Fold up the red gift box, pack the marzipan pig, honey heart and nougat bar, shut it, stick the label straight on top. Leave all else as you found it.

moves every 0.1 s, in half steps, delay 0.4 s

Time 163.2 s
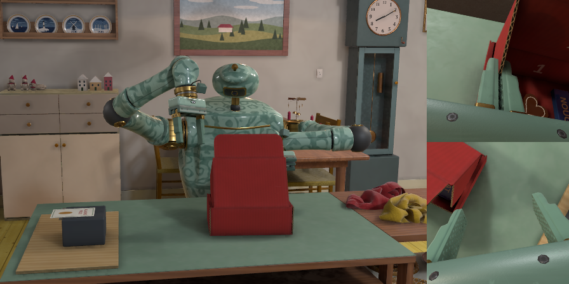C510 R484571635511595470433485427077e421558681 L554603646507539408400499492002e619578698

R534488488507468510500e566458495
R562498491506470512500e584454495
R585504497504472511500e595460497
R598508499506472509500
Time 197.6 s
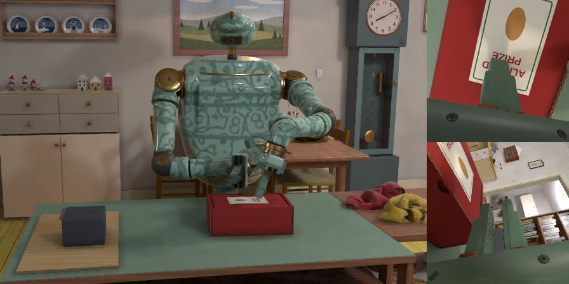C510 R516606661476500403500400500012e455608721 L535614640468593481486515598000e591566707

L486524492
L495528494
L498526493
L498518493
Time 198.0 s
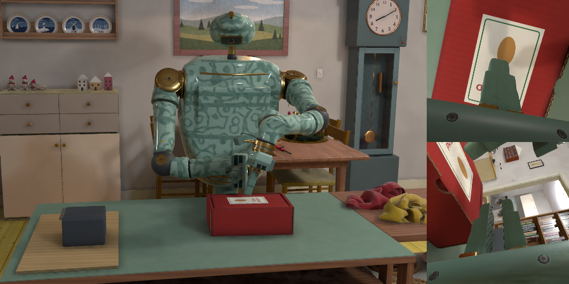C510 R516606661476500403500400500012e455608721 L526612640468593481486515598000e585564706

hold
hold
L499502494
L496488495
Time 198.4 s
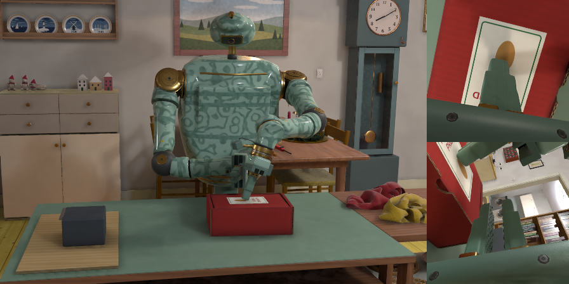C510 R516605662476500403500400500012e455608721 L526616640468593480486516598000e583566706

L480480493
L466484492
L457496490
L456508489
